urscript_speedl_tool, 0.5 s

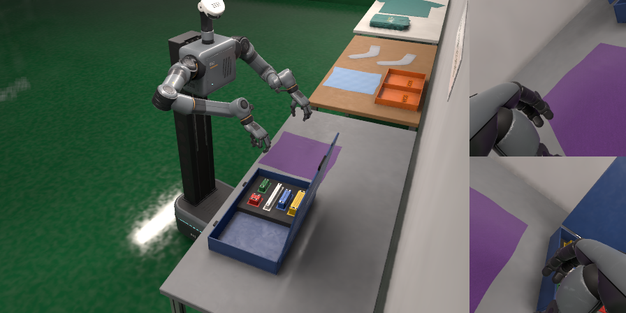R 96 1085 1573, 1 100 1, 79 0 -61, 52, tips 17 13 123, 27 81 125, 6 81 124, -13 40 67. L 324 1086 1859, 1 100 0, -79 1 61, 52, tips 17 -13 124, 27 -81 125, 6 -81 124, -13 -41 66. Base. Camera 1237, -1 59 81, 100 2 0

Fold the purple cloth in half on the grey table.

speedl(in_tool([-0.003, -0.001, 0.000, 0.00, 0.00, 0.00]), a=5) # right
rq_move(117) # right
set_thumb([0.000, 0.000, 0.000]) # right
set_index([0.000, 0.000, 0.000]) # right
set_middle([0.000, 0.000, 0.000]) # right
set_ring([0.000, 0.000, 0.000]) # right
speedl(in_tool([0.004, -0.002, -0.001, 0.00, 0.00, 0.00]), a=5) # left
rq_move(118) # left
set_thumb([0.000, 0.000, 0.000]) # left
set_index([0.000, 0.000, 0.000]) # left
set_middle([0.000, 0.000, 0.000]) # left
set_ring([0.000, 0.000, 0.000]) # left
set_base([-0.023, 0.000, 0.054])
